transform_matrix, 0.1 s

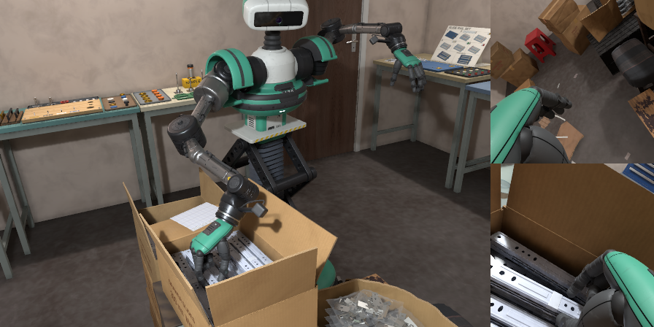R 544 -615 875, 19 -13 -97, -9 -99 11, 13, tips 15 27 124, 15 65 125, 7 45 63, -11 43 56, -22 42 51. L 321 398 1109, -1 0 -100, -98 17 1, 96, tips 15 12 123, 21 -106 124, 4 -106 125, -13 -107 122, -28 -104 102. Base. Camera 1204 -963 1483, -75 52 -40, 59 81 -5
right matrix: 0.976 -0.094 0.195 0.544 -0.070 -0.989 -0.129 -0.615 0.205 0.113 -0.972 0.875; gripper: 0.013; thumb: 0.015 0.027 0.124; index: 0.015 0.065 0.125; middle: 0.007 0.045 0.063; ring: -0.011 0.043 0.056; little: -0.022 0.042 0.051
left matrix: -0.172 -0.985 -0.008 0.321 -0.985 0.172 0.000 0.398 0.001 0.008 -1.000 1.109; gripper: 0.096; thumb: 0.015 0.012 0.123; index: 0.021 -0.106 0.124; middle: 0.004 -0.106 0.125; ring: -0.013 -0.107 0.122; little: -0.028 -0.104 0.102
base: 0.000 0.000 0.000

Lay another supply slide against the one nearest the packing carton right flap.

right matrix: 0.978 -0.097 0.184 0.544 -0.052 -0.970 -0.237 -0.619 0.202 0.222 -0.954 0.877; gripper: 0.011; thumb: 0.015 0.030 0.124; index: 0.015 0.066 0.125; ring: -0.010 0.043 0.056
left matrix: -0.172 -0.985 -0.009 0.321 -0.985 0.172 0.000 0.398 0.002 0.008 -1.000 1.109
